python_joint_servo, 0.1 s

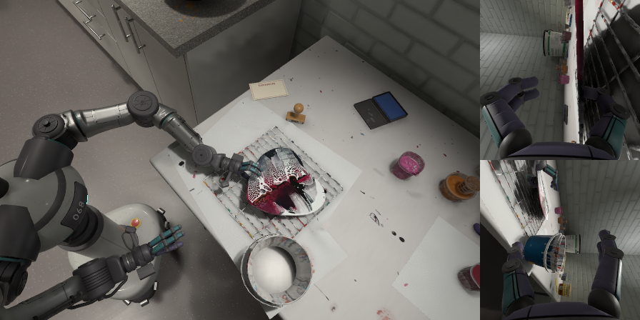R joints 160 29 23 129 -17 31 -22, 399 -81 169, 83 52 -17, 15 9 99, 83, tips 0 -50 96, 8 49 97, -8 49 97. L joints 88 32 81 73 -24 23 -63, 580 113 78, 94 -34 0, 0 0 -100, 44, tips 0 28 84, 8 -27 85, -8 -27 85. Torso joints 97. Camera 527 -203 793, -1 46 -89, 100 5 2
right.servo_j([2.795, 0.506, 0.396, 2.249, -0.297, 0.548, -0.377])
right.gripper.move(0.083)
right.move_thumb(0.000, -0.050, 0.096)
right.move_index(0.008, 0.049, 0.097)
right.move_middle(-0.008, 0.049, 0.097)
left.servo_j([1.530, 0.566, 1.417, 1.265, -0.427, 0.397, -1.096])
left.gripper.move(0.044)
left.move_thumb(0.000, 0.028, 0.084)
left.move_index(0.008, -0.027, 0.085)
left.move_middle(-0.008, -0.027, 0.085)
torso.move(0.097)

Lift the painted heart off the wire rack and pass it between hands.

left.servo_j([1.522, 0.562, 1.423, 1.258, -0.439, 0.394, -1.090])
left.gripper.move(0.038)
left.move_thumb(0.000, 0.027, 0.084)
left.move_index(0.008, -0.022, 0.085)
left.move_middle(-0.008, -0.022, 0.085)
